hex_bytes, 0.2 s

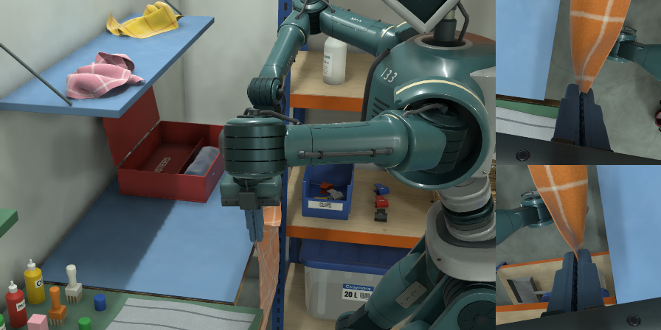R 61 690 1406, 12 99 -2, -98 12 17, 2. L 17 689 1157, 11 99 -2, 98 -11 -18, 2. Base. Camera 799, 0 42 91, 100 0 0

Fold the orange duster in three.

80293F7BD9277FD804FFF7FC6BA7C16DB80D7FDFFF800800800
